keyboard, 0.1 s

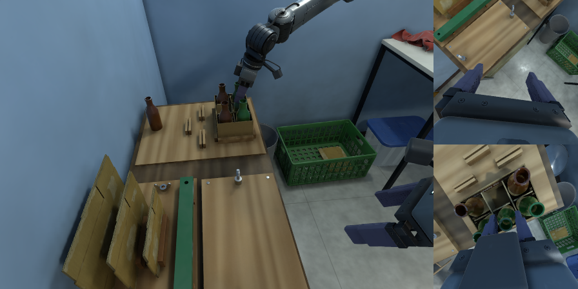R 50 470 750, -31 95 7, 23 0 97, 40. L 233 379 216, -39 83 40, 77 5 64, 94. Base. Camera 593, -5 68 73, 100 7 0

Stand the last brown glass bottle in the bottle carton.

R> r11
